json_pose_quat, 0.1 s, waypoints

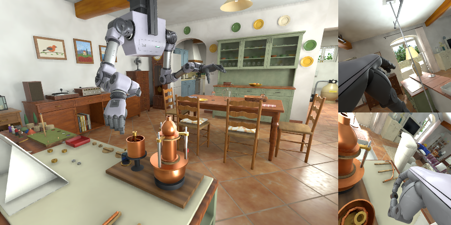R 481 -488 228, 1 0 -100, 76 -65 1, 6, tips 16 31 108, 22 58 110, 5 45 65, -12 41 58, -28 39 52. L 456 249 426, 66 -26 -71, -75 -13 -65, 96, tips 15 12 123, 26 -105 124, 5 -106 125, -16 -106 122, -40 -102 103. Base. Camera 1056 -781 467, -69 68 -25, 70 71 -1
{"right": {"position": [0.481, -0.488, 0.228], "rotation": [0.003, 0.910, 0.416, 0.002], "gripper": 0.006, "thumb": [0.016, 0.031, 0.108], "index": [0.022, 0.058, 0.110], "middle": [0.005, 0.045, 0.065], "ring": [-0.012, 0.041, 0.058], "little": [-0.028, 0.039, 0.052]}, "left": {"position": [0.456, 0.249, 0.426], "rotation": [0.147, -0.663, 0.643, -0.354], "gripper": 0.096, "thumb": [0.015, 0.012, 0.123], "index": [0.026, -0.105, 0.124], "middle": [0.005, -0.106, 0.125], "ring": [-0.016, -0.106, 0.122], "little": [-0.040, -0.102, 0.103]}, "base": [0.000, 0.000, 0.000]}

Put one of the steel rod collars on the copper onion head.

{"right": {"position": [0.524, -0.473, 0.248], "rotation": [0.004, 0.907, 0.420, 0.003], "gripper": 0.000, "thumb": [0.016, 0.034, 0.107], "index": [0.022, 0.055, 0.108], "middle": [0.005, 0.044, 0.065], "ring": [-0.011, 0.041, 0.059], "little": [-0.027, 0.039, 0.053]}, "left": {"position": [0.457, 0.248, 0.426], "rotation": [0.148, -0.661, 0.644, -0.355]}}
